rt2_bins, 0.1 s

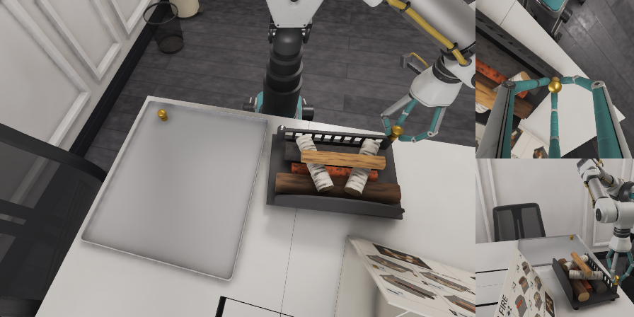R 395 273 109, 0 0 -100, -9 100 0, 25, tips 0 -18 199, 17 9 199, -17 8 198. Base. Camera 792 -65 694, -45 -10 -89, -9 99 -7

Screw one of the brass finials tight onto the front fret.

0 128 128 128 128 128 161 219 128 126 129 130 129 129 126 129 129 128 128 128
